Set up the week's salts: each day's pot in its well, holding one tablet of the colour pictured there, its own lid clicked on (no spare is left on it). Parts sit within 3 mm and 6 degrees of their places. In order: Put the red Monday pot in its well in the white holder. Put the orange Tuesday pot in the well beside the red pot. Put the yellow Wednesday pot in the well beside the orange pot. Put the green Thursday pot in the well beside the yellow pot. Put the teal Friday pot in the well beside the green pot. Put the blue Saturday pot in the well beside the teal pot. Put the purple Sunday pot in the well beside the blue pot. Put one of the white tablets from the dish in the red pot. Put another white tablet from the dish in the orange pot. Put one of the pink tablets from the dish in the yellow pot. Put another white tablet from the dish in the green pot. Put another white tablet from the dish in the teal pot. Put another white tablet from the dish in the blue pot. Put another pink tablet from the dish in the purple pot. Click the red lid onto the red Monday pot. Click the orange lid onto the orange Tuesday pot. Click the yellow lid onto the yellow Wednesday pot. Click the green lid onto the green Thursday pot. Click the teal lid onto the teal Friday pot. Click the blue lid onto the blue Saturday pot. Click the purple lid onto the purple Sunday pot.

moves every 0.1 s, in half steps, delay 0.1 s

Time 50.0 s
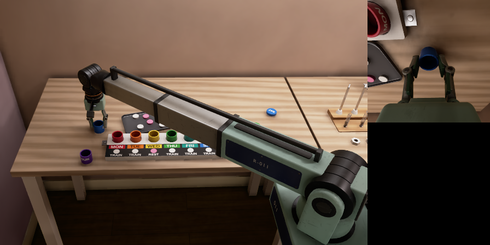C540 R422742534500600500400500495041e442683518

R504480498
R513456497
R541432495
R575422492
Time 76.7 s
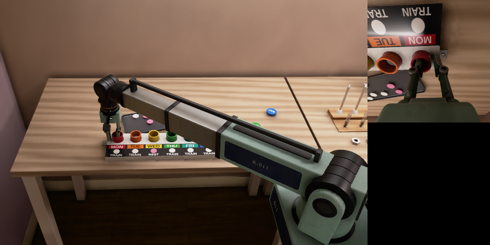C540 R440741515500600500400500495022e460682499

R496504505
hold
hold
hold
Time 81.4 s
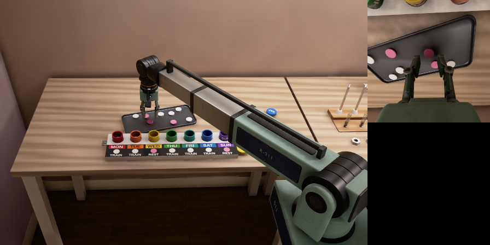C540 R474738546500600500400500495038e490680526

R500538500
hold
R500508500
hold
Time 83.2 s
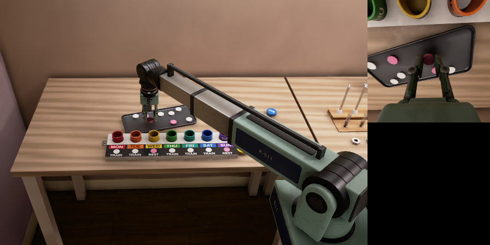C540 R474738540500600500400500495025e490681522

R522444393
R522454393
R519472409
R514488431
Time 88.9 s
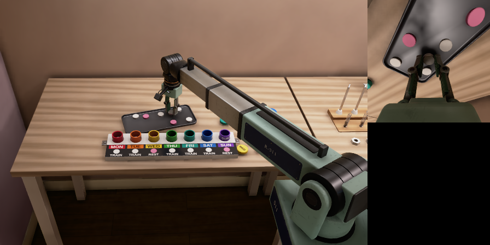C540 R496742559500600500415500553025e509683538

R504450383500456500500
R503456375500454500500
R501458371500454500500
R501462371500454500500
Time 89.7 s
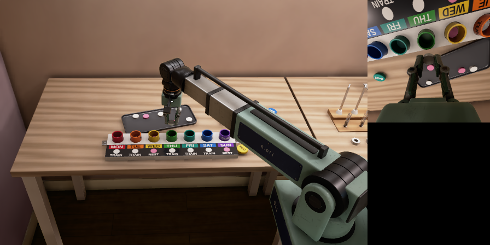C540 R496728524500600501401500510025e512671504

hold
hold
hold
hold
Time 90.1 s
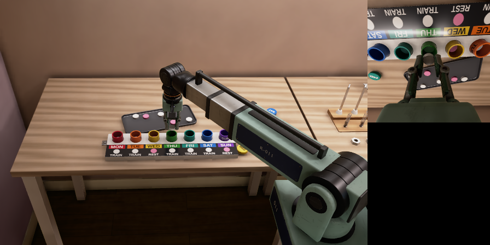C540 R497729518500600501400500495025e513672498

hold
R498522499
R498542499
R498544499
R500532500500500500513
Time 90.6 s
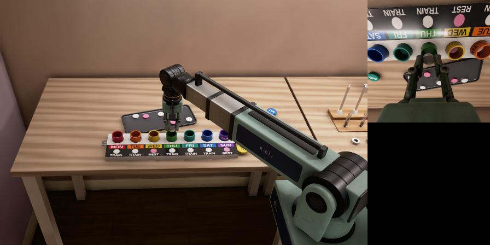C540 R496731518500600501400500495025e512674498

R500516500
hold
hold
hold
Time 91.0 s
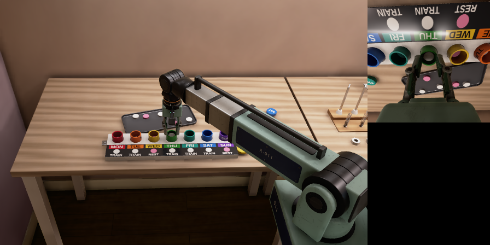C540 R496735518500600501400500495038e512677498

hold
hold
hold
R497490513
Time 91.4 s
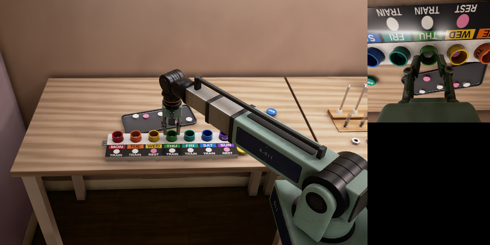C540 R496735518500600501400500495038e512677498

R493482530
R480484567
R471492601
R463502628
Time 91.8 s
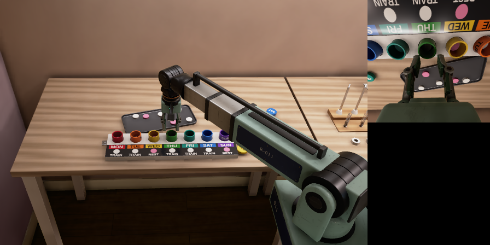C540 R495733523500600501400500495038e511675502

R459508643
R459512646
R460516641500500500500
R468522619
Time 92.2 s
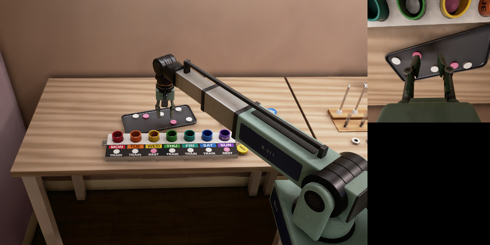C540 R489734544500600500400500495038e504676521

R475526592
R484520554
R493512528
hold
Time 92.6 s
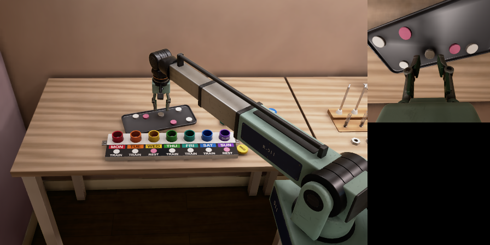C540 R485738558500600500400500495038e499679537

R500502503
hold
hold
R498526499
R498546499
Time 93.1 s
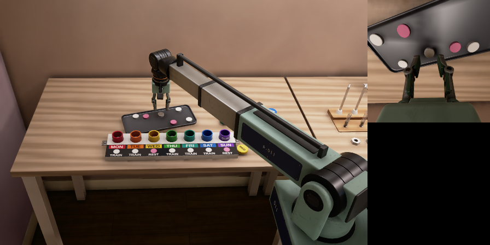C540 R485738559500600500400500495038e499680538

R498552499
R498538499
hold
R500508500
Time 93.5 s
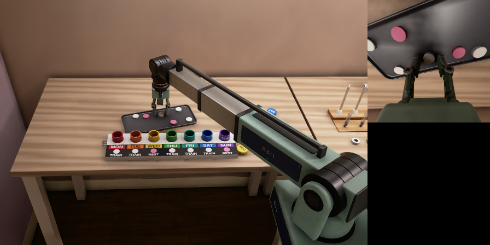C540 R484745559500600500400500495038e499685538

hold
R500502500500500500478
hold
R500500500
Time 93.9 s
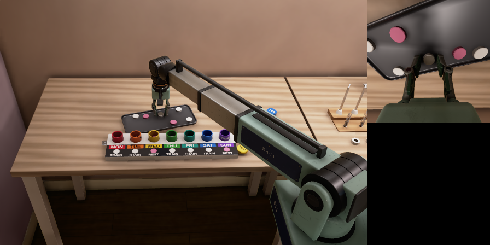C540 R484745559500600500400500495029e499686538

hold
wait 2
R506482492
R514466480
R533448454
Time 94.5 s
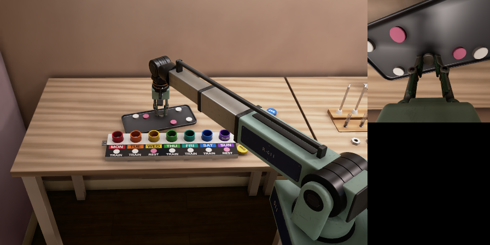C540 R484745559500600500400500495025e499686538

R552442429
R570444407
R580450392
R584456387
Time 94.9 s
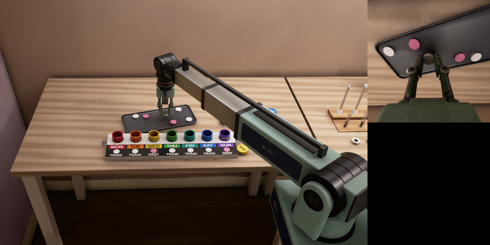C540 R491737550500600501400500495025e505679529

R585458383
R585464383
R581470388
R568484406
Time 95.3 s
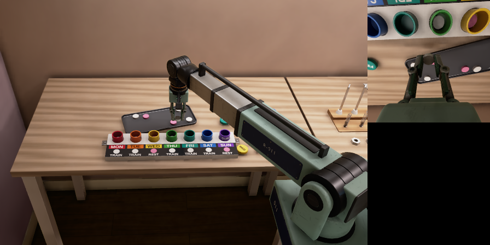C540 R504730532500600501400500495025e518673511

R553496427
R534502456
R516504477
R506502492
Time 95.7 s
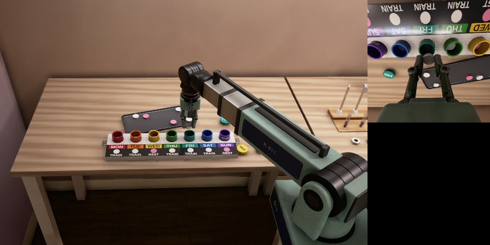C540 R513729519500600501400500495025e527671498

hold
hold
hold
R500522500
R500540500
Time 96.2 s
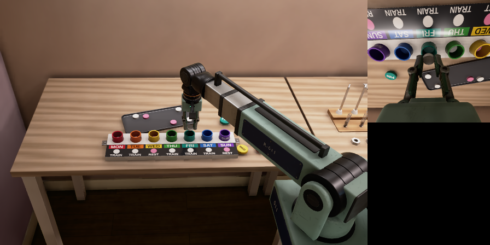C540 R514729518500600500400500495025e528672497

R500544500
R500532500500500500513
hold
R500506500
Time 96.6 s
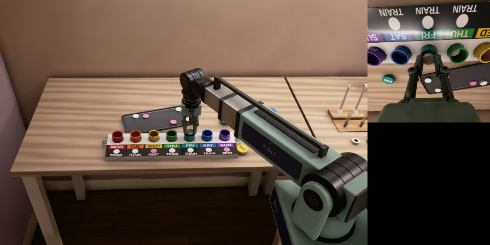C540 R514734518500600500400500495025e528676498

hold
hold
hold
hold
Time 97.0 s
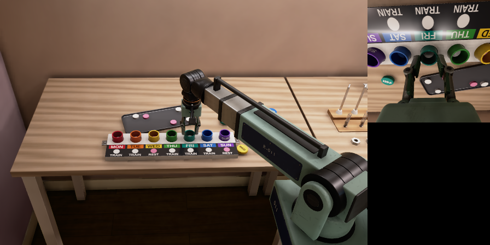C540 R514735518500600500400500495038e528677498

hold
R497490513
R494482529
R486484564500496500500
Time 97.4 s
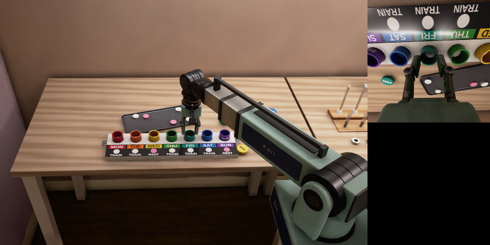C540 R514735519500600500400500495038e528677498

R479492594500494500500
R472500620500490500500
R471504635500490500500
R471506640500488500500
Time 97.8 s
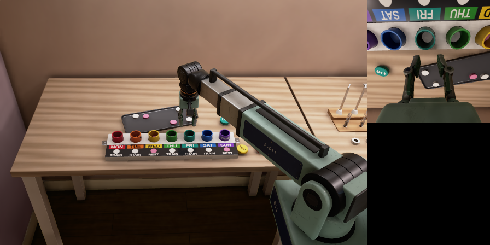C540 R511733531500600500400500493038e525675509

R470508642500488500500
R470512639500488500500
R472516630500488500500
R477520609500488500500
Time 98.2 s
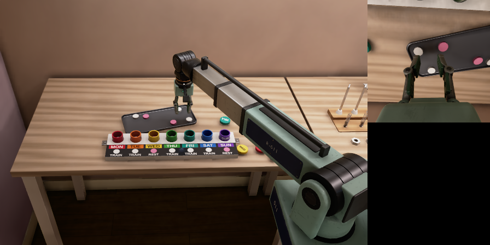C540 R507734552500600500401500486038e519676531

R483524582500490500500
R490518549500492500500
R495512525
hold
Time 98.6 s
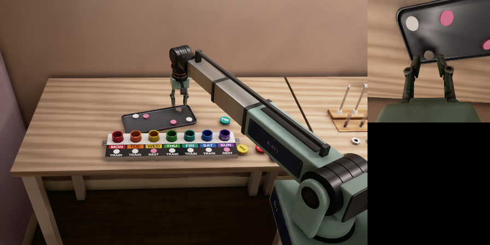C540 R504737567500600499402500481038e516679545

hold
hold
R500524500
R500546500
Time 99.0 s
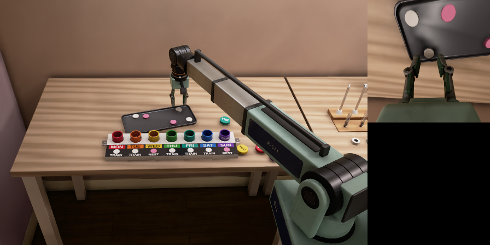C540 R503738568500600500402500480038e515680546

R500550500
R499538502
hold
R500508500
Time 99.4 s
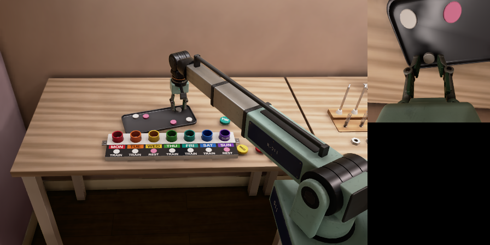C540 R503745568500600500402500480038e515685546

R500504500
R500502500502500501478
hold
hold
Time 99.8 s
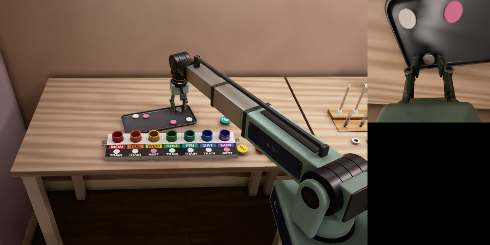C540 R503745568500600500402500480030e515686546

hold
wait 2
R504484493
R510468482
R524454455500502500500
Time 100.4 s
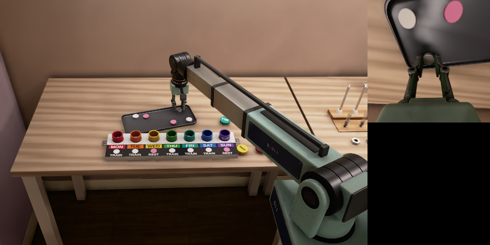C540 R503745568499600500402500480025e516686546

R539446431500506500500
R553448409500508500500
R562454395498510499500
R567462386498510499500
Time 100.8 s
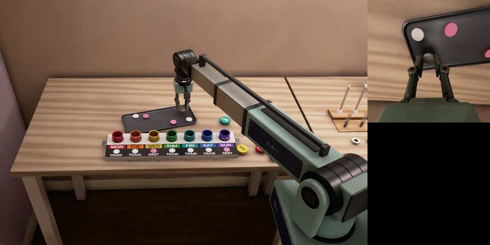C540 R508738559499600500402499482025e520679537

R566466383498510499500
R569466380500510500500
R569468380500510500500
R566472383500510500500
